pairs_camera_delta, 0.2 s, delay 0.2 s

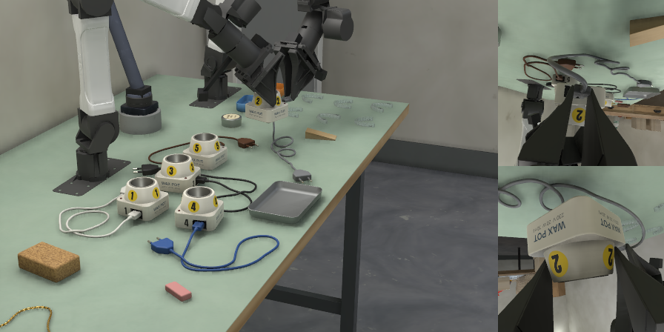R 37 -152 1855, 69 55 47, -33 -34 88, 67. L 98 -166 1938, -45 85 -28, 75 19 -63, 16. Camera 659, 0 -93 -37

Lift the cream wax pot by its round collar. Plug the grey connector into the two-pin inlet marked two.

R: rotation rx=+0.0 ry=+0.0 rz=+0.1 grip=-10 | L: position x=-17 y=+10 z=-11 rotation rx=+3.6 ry=-1.4 rz=+1.2 grip=-10
